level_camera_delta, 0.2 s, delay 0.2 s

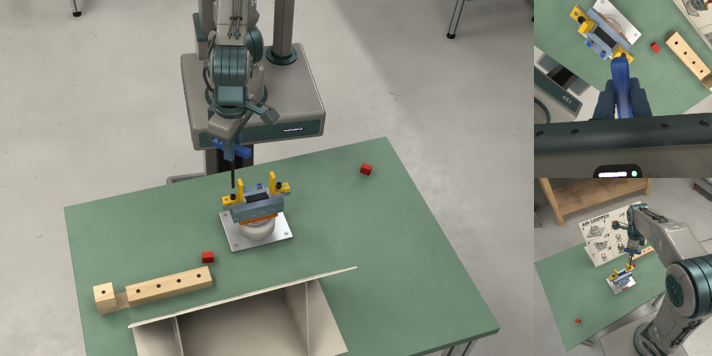R -44 1007 930, 0 100 0, -44 0 -90, 17. Base. Camera 1292, 2 76 65, 100 -3 0

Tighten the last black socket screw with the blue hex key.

R511465504500402499483 B500500500
